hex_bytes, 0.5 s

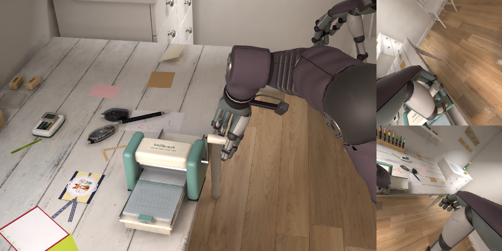R 322 501 933, 0 100 0, -56 0 83, 114, tips 15 -24 137, 21 109 141, 4 109 141, -13 110 136, -28 111 118. L 62 679 817, -33 91 -26, -23 -34 -91, 8, tips 15 -30 139, 23 -54 140, 6 -53 140, -9 -32 70, -22 -31 62. Camera 1580, -2 59 81, 100 4 0

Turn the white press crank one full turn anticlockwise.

8008008008008008000008008008008008008008008008008008008008008008008257CB7ED8008008009797FE9347FF81E6B27FD8016DB80A800800800800800800
